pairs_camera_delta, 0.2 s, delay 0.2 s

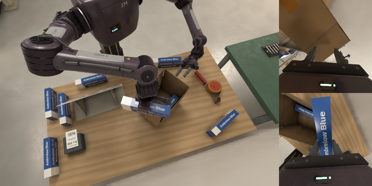R 31 62 685, 3 39 92, -26 89 -37, 43. L 278 -122 935, -60 77 -19, 50 17 -85, 60. Base. Camera 1069, -3 -38 -92

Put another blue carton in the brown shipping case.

R: position x=+76 y=-77 z=+29 rotation rx=-0.9 ry=-16.3 rz=-39.1 grip=-13 | L: position x=+0 y=+0 z=+0 | base forward=+0 left=+0 turn_left=+0.0
